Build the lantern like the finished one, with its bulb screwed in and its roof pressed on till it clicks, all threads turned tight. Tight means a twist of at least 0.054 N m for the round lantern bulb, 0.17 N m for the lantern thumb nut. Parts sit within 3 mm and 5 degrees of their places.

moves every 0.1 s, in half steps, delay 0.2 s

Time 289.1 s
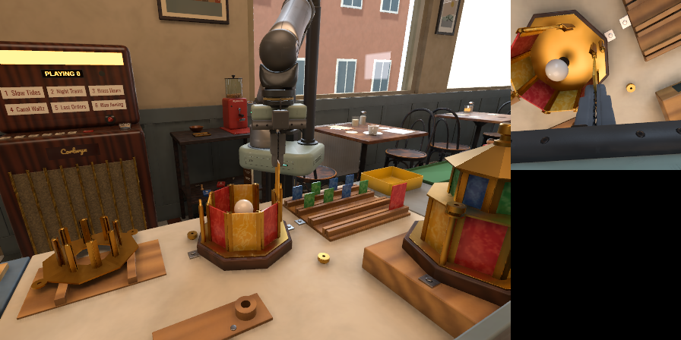C518 R509540393500600500600500506001e529448475

R500576500e509528474
R500568500e507526475
R500548500e502518482
R499530502e502512488
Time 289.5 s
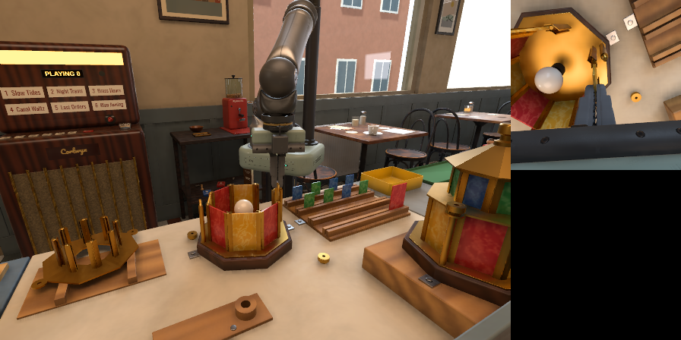C518 R509554393500600500600500506001e531453470

R500514500
hold
hold
R500500500
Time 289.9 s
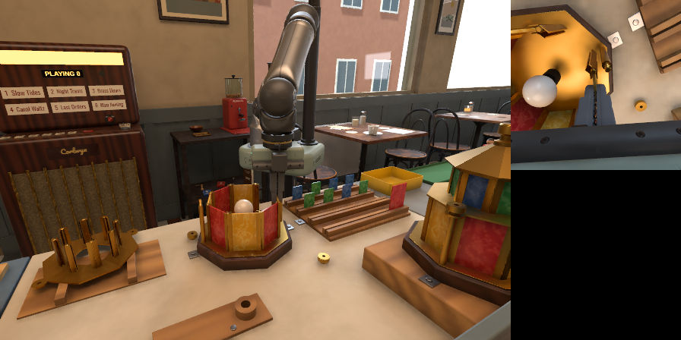C518 R509561393500600500600500506001e531456467

hold
hold
hold
R500500500500500500514
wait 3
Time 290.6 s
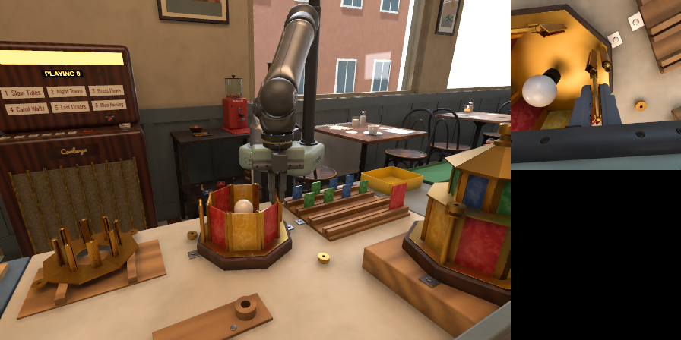C518 R509561393500600500600500506015e531456467

R500494500
R500476500
R508460503
R524452509501506498500
R548460515500514500500
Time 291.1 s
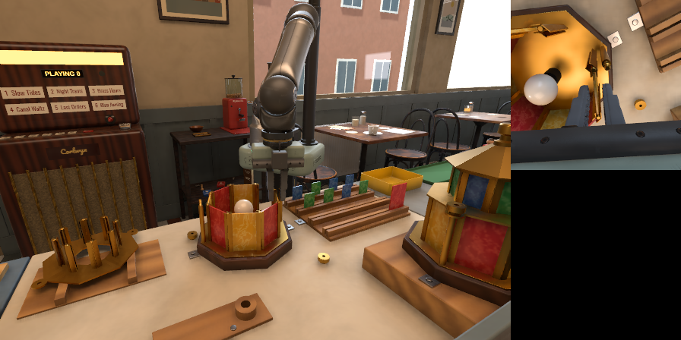C518 R509559393500600500600500506015e531455468

R575482523500524500500
R594502529500532500500
R599508531500538500500
R601506532500542500500e560500534
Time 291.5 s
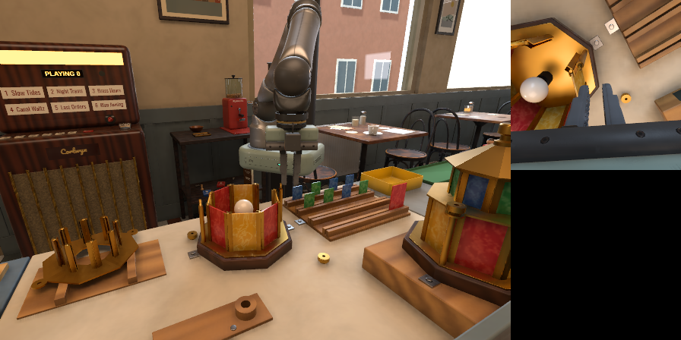C518 R520552396500600500600500495015e535451475

R602508535500544500500e562506535
R603510533500546500500
R601508532500546500500
R601508532500546500500
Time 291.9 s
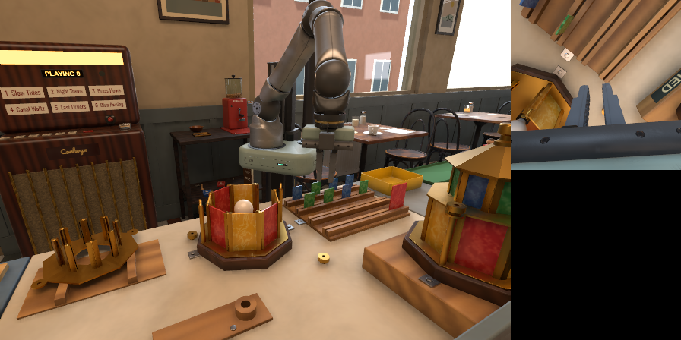C518 R542553404500600500594500465015e548450482

R600508534501548498500
R600508534501546498500
R601508532500542500500e555524535
R601510532500540500500
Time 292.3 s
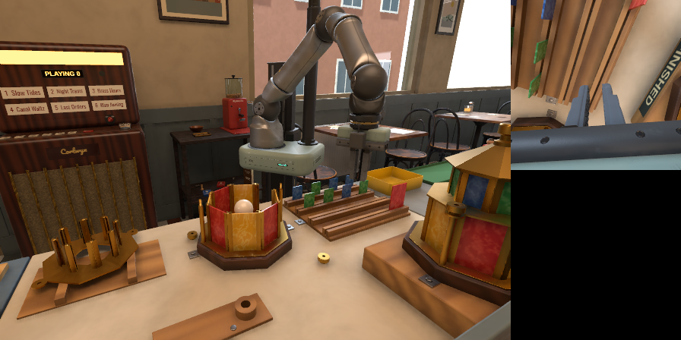C518 R564555411500600500575500434015e559453490

R597508531500536500500
R582512525500528500500
R557528518500516500500
R532540512501508498500
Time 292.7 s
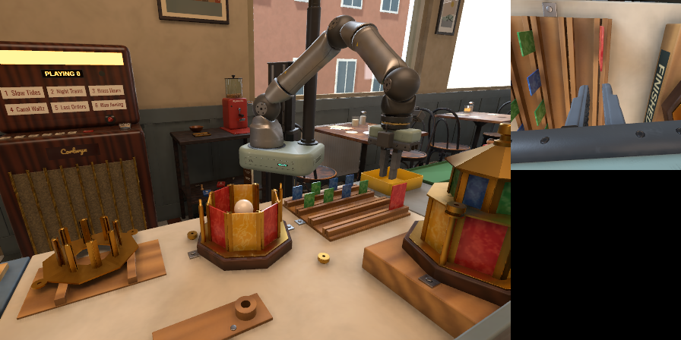C518 R587557418500600500551500414015e571458498

R514540503
R502534501
R498518499500500500500
R498504499
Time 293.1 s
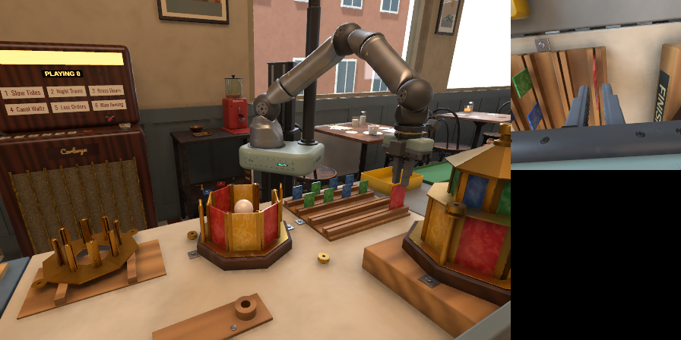C518 R595564421500600500544500410015e576463498

hold
hold
R500500500500500500484
hold
hold
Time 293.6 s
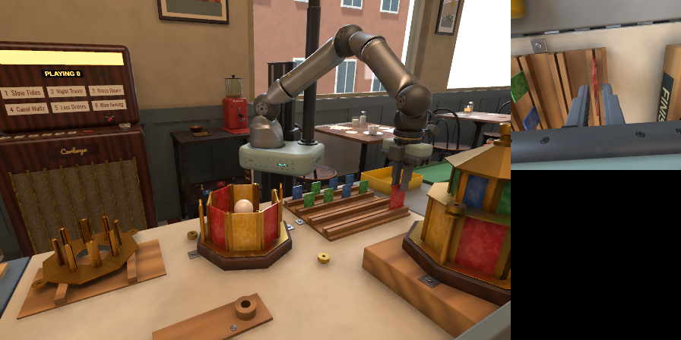C518 R595567421500600500544500410015e576464498

hold
R500492500
R500474500
R496448499e490480516
R484422498e480466520
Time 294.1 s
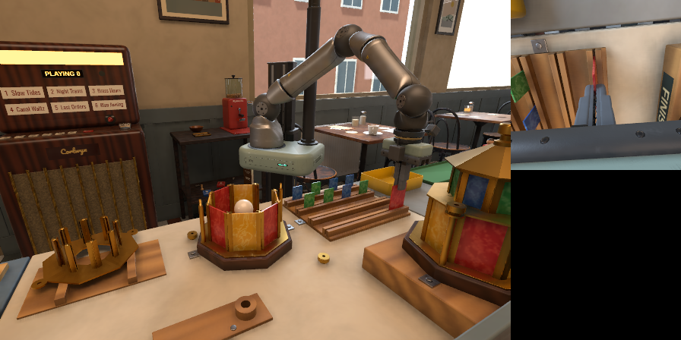C518 R595566421500600500544500410001e576464498

R463414495500506500500e471458517
R432428488500520500500e464460511
R410450485500532500500
R397466484500536500500
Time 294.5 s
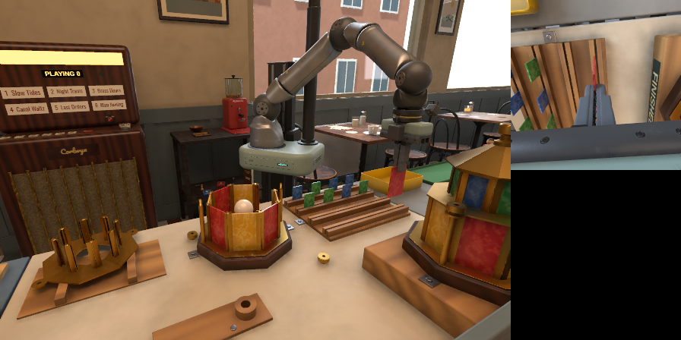C518 R591551420500600500542500409001e572457501

R393472483500540500500
R393474483501542503500
R393476483501544503500e479490488
R393476483500546500500e480492484
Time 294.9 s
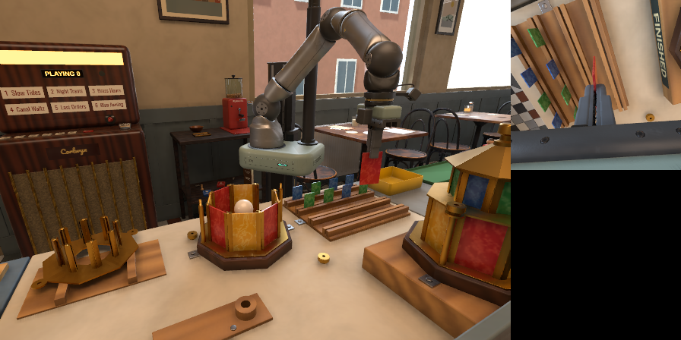C518 R569542417501600499516499401001e563450501

R393474483500546500500e479492482
R393474483500546500500e478496477
R393476483499544502500
R393476483499544502500
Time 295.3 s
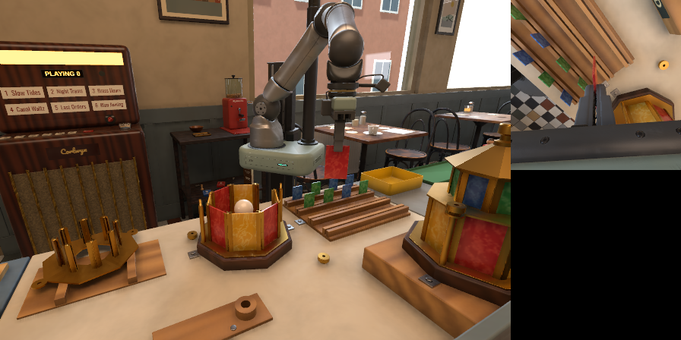C518 R545536413500600500482500402001e558448497

R393476483500542500500
R393476483500538500500
R402486484500532500500
R421510489500524500500
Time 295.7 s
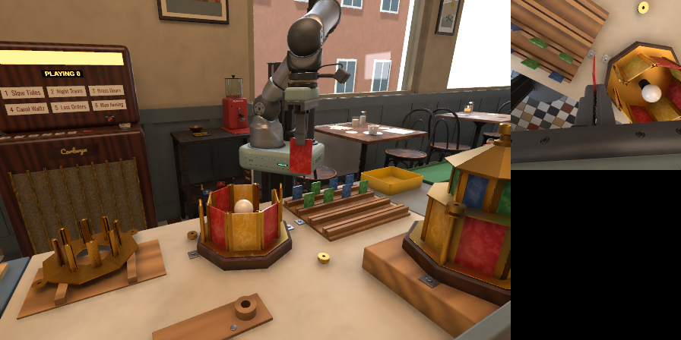C518 R522531409500600500450500413001e552448491

R444530490499514502500
R470538495499506502500
R490534498e506516483
R498518499
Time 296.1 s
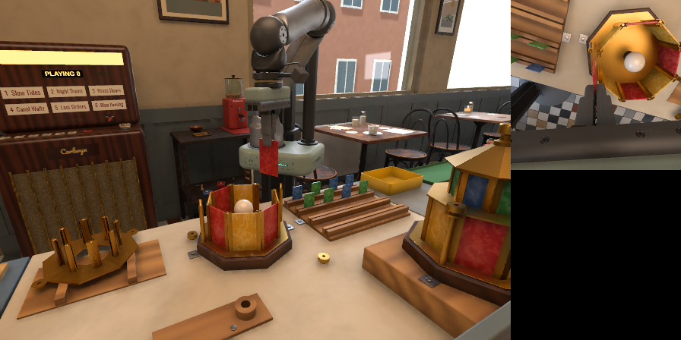C518 R504532406500600500434500425001e547450482

hold
hold
R500500500
R502504501
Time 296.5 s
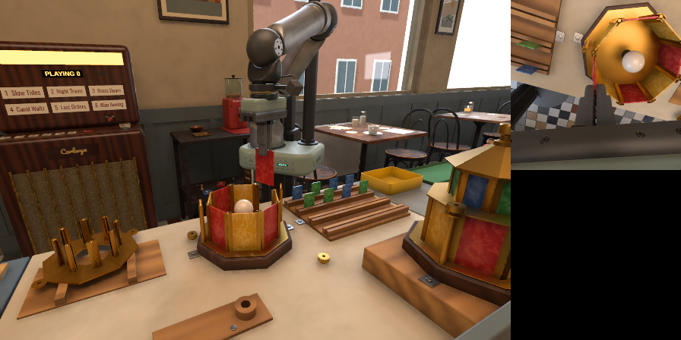C518 R502537406500600500434499425001e548452480

R502512501
R502518501
R500524500
R500534500
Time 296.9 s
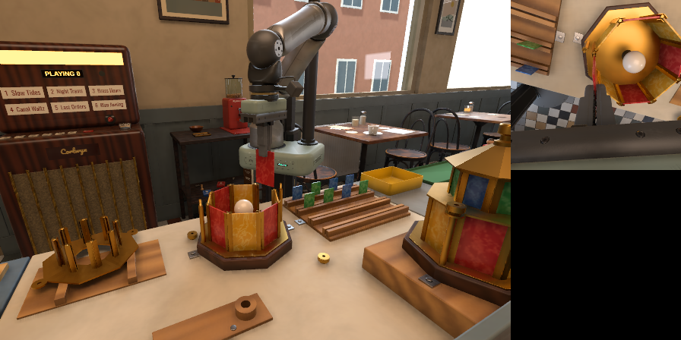C518 R503538406500600500434499425001e548452480

R500556500
R500574500
R500576500
R499564502
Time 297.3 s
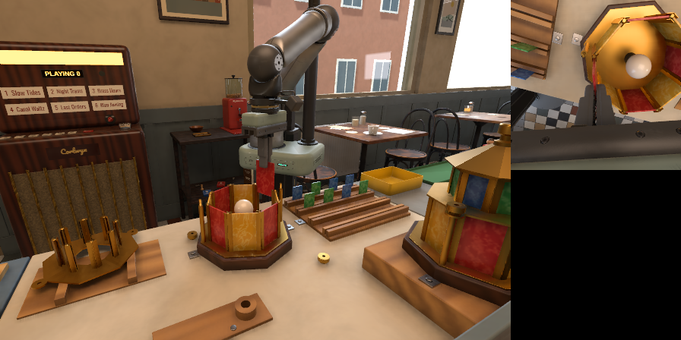C518 R503547406500600500434499425001e549455477

R499544502
R500524500e506516489
R500510500
R500502500
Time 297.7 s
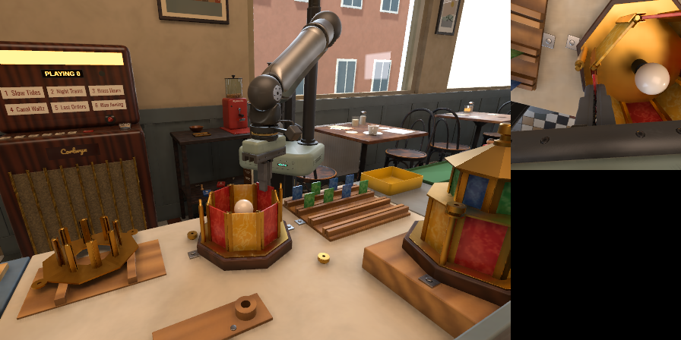C518 R503561406500600500434499425001e549460472

hold
hold
R500502500500500500530
hold
hold
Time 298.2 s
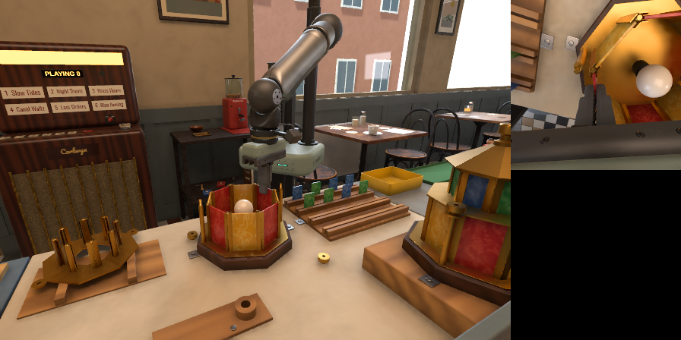C518 R503562406500600499434499425001e550461472

hold
R500492500
R500474500
R494456498500498500500
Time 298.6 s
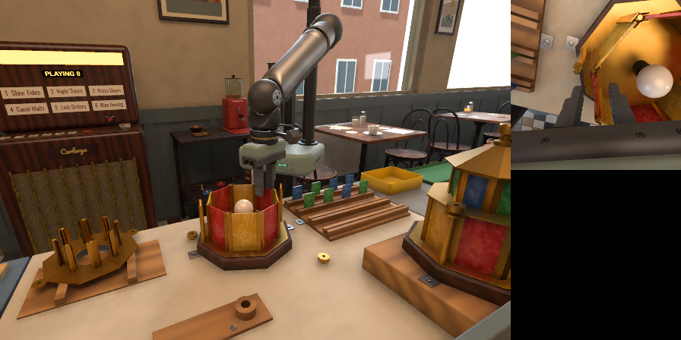C518 R503562406500600499434499425031e550461471

R482444498499494497500
R460446494495482496500
R431470490488460493500
R409494486482440491500
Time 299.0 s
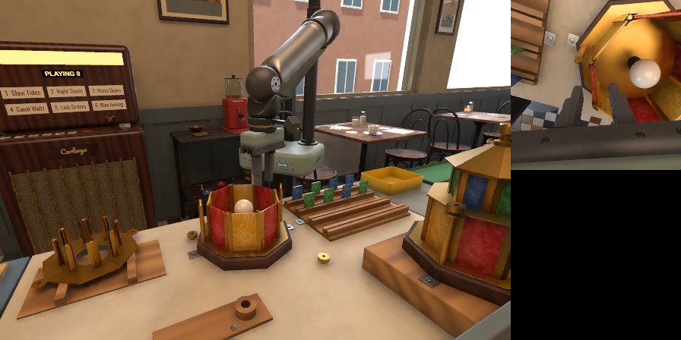C518 R501553406500600499436499424031e547457474

R401506486476430489500e399478481
R402508484471424492500
R402510484467420497500
R400508483461418501500
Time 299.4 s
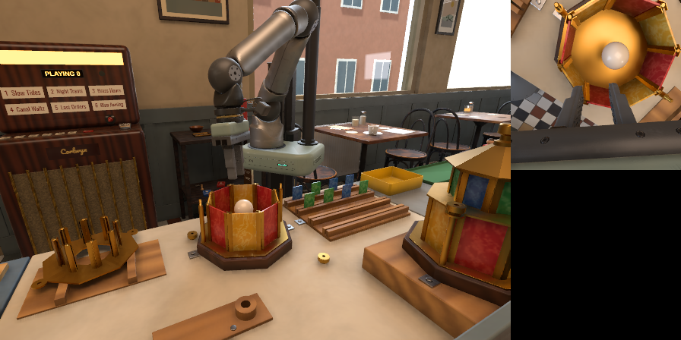C518 R483550403510599488471491405031e529451472

R404508483458416504500e389508490
R404508484455416507500e391518489
R405508485452420510500e393524491
R405506485448422515500e393530496
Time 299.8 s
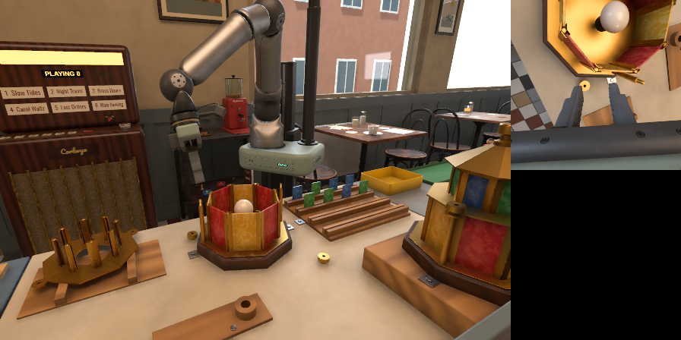C518 R461552399523593471531465412031e504450469

R405506485445424518500e392538499
R405506485441428521500e393546502
R403506486440432525500
R401506486439436529500
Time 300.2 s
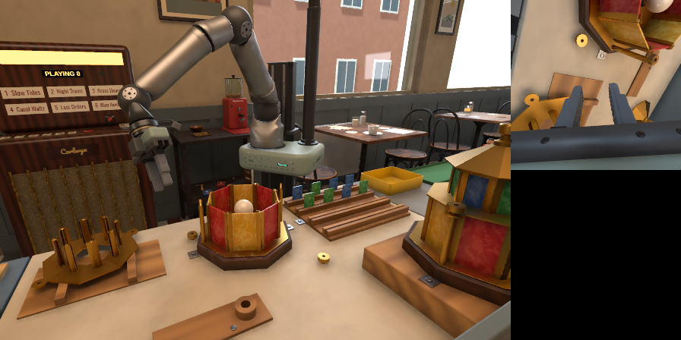C518 R440554396537581455575446463031e480457468

R401508486439442529500
R401508486440448530500
R399508485443456528500
R405516487448464526500
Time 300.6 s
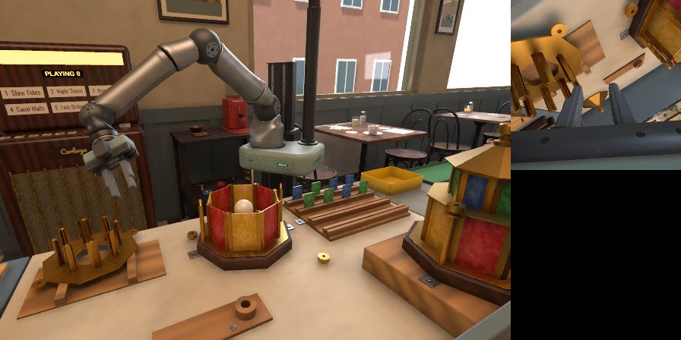C518 R418555393548565442588461528031e456472469

R422534491460474522500
R448546492474484514500
R474546495
R492536497497500501500
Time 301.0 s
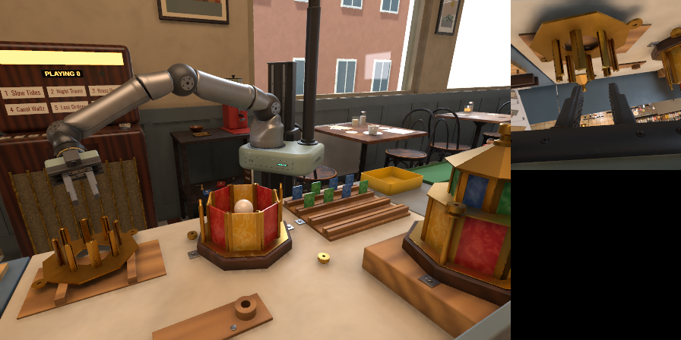C518 R398559390554552434579495561031e437496474

R501518498
hold
R500500500
hold
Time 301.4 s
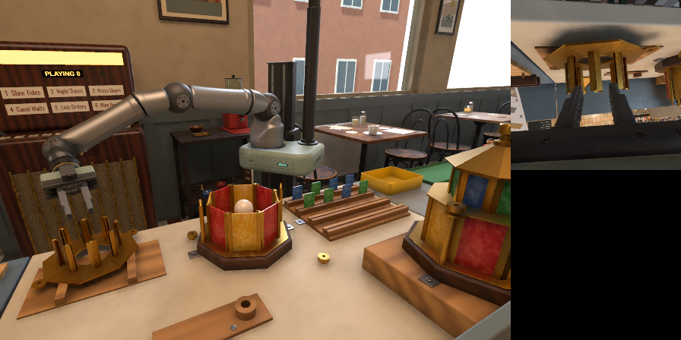C518 R395566389555550433577500563031e434507475

R503502497
R511508487
R519514477
R523518472
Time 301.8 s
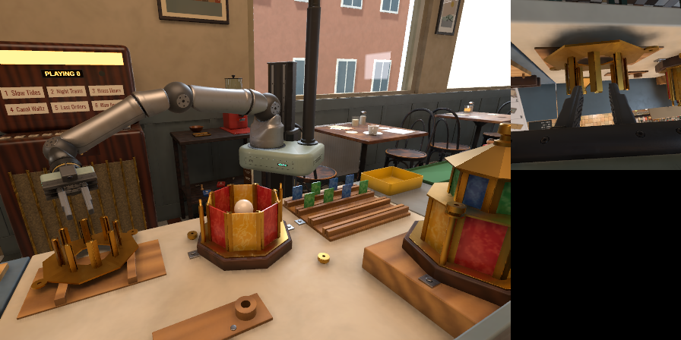C518 R395567389555550433578500563031e434506475

R522518474
R519516477e512510485
R512512485e511508487
R505504493
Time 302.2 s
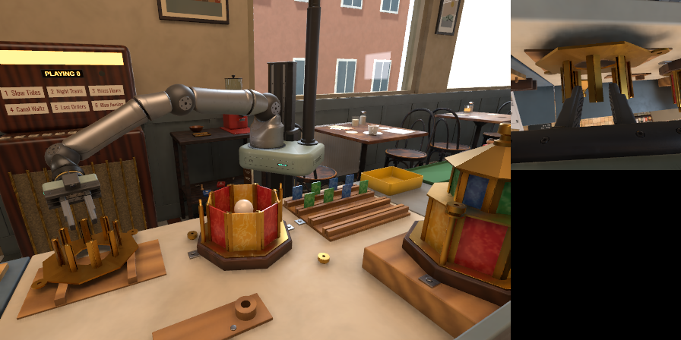C518 R400571383555550433577500563031e436508472

R501500498
hold
hold
R500500500500500500468
hold
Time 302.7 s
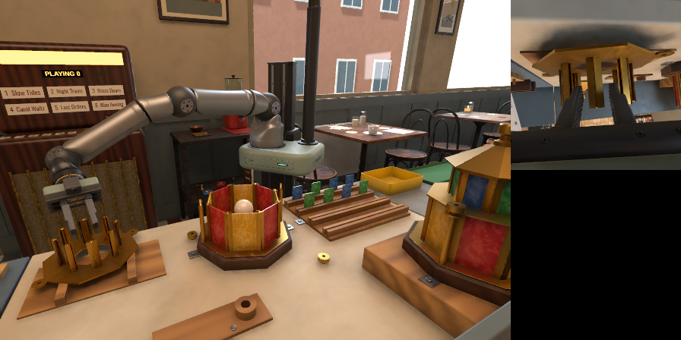C518 R401572382555550433578500563031e437509470

hold
hold
R500492500
R500476500
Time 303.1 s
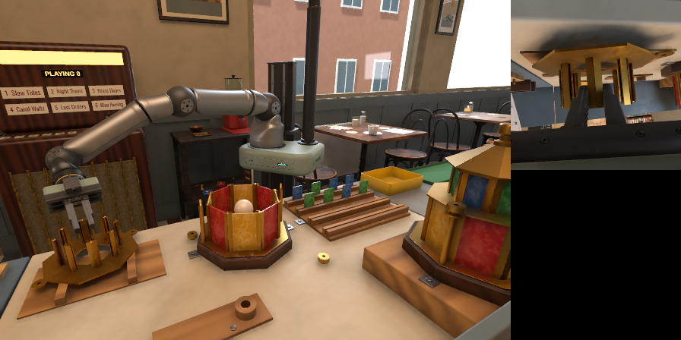C518 R401572382555550433578500563017e437509470

R500460500
R500452500
R500462500496500499500
hold
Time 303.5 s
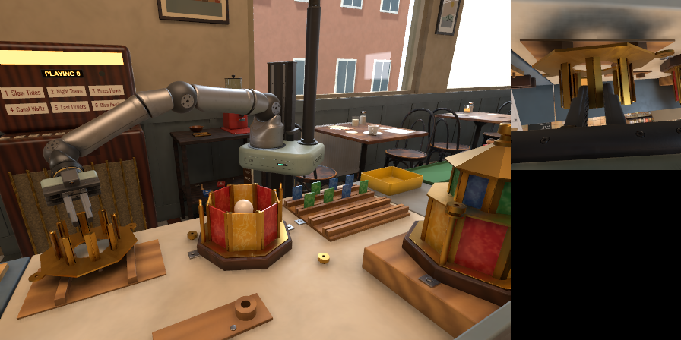C518 R401566382555551433578500563017e438506470

R500494500
hold
hold
hold
R506486489498502499500
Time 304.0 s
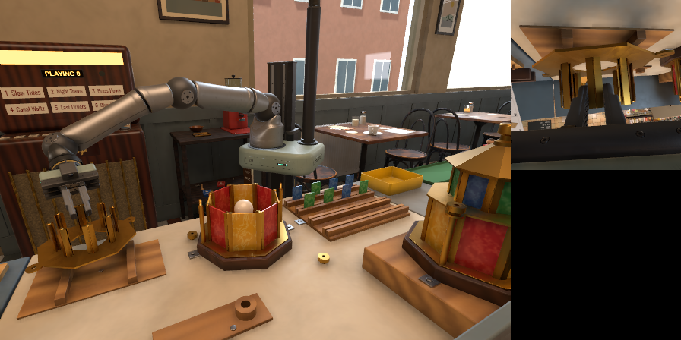C518 R401563382555550433577500563017e438503471

R514474478498506499500
R528460459500512500500
R536454441500516500500
R550456425500522500500
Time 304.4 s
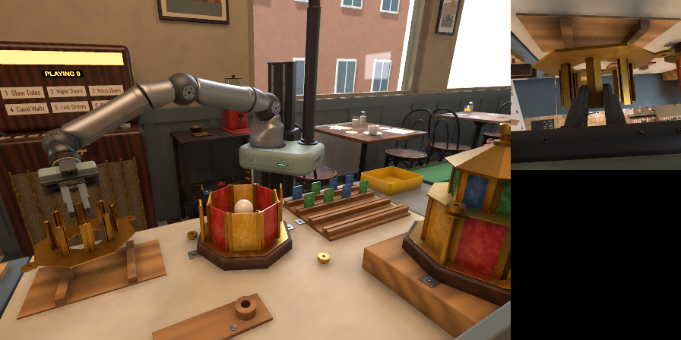C518 R403559378552550431580501560017e440500470

R557468418500526500500
R561480413498528499500e565460468
R563496412496530499500
R565504413494530498500
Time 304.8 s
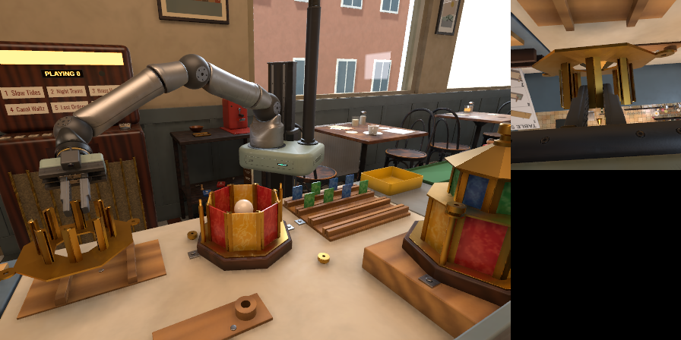C518 R414551361538551423589501545017e451487465

R565504415492530497500
R563506414490528498500
R565506415488526498500
R565504415489524496500
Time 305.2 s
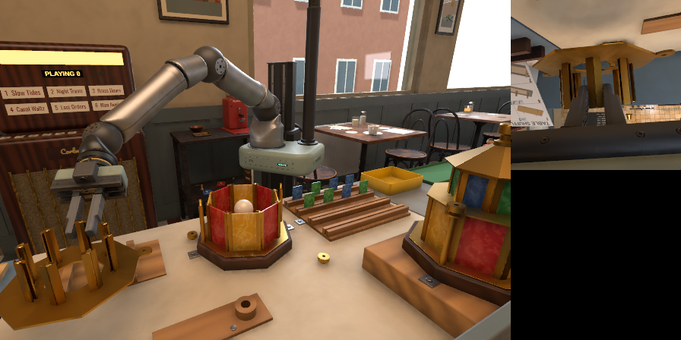C518 R428552342519548414597501522017e464483458

R565504415489522496500e547536464
R560506422491518497500e543544464
R553506430491514497500
R541504440490512498500
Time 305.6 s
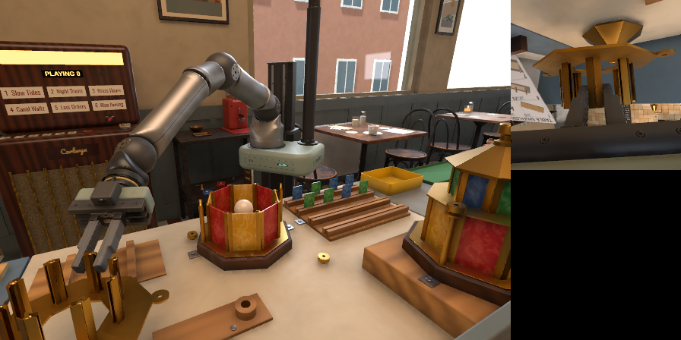C518 R443554323503542409600500504017e473488451

R532506448491510501500
R528506451493510502500
R526506452494512500500
R524506458494510500500
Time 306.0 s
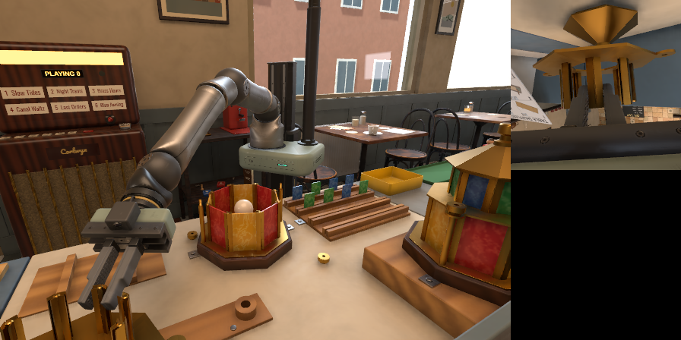C518 R452556310495537407600500494017e480498445

R516504467494506500500
R505500481
hold
R497496497497500501500
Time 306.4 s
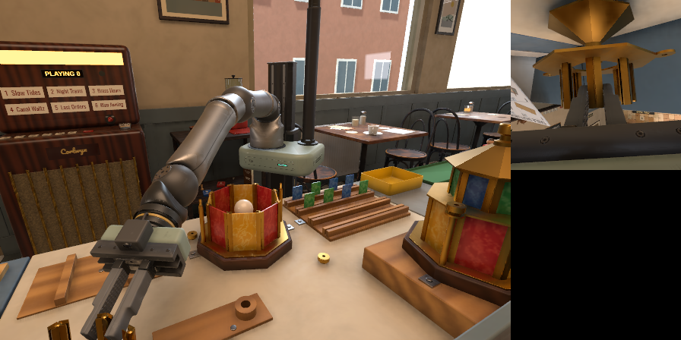C518 R457558303489535407599499488017e484510441

hold
hold
R497496497497500501500
hold
